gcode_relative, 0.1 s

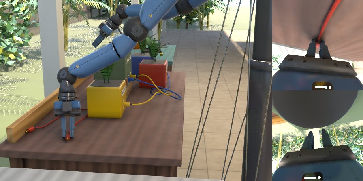R 772 103 1075, 55 37 -75, -56 83 0, 30. L 344 649 838, -37 33 -87, -66 -75 0, 18. Base. Camera -718 1469 1361, 64 -72 -26, -75 -66 -1

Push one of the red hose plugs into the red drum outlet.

T2 G91 G1 X0.0 Y0.0 Z0.0 A0.0 B0.0 C0.0 S0.1
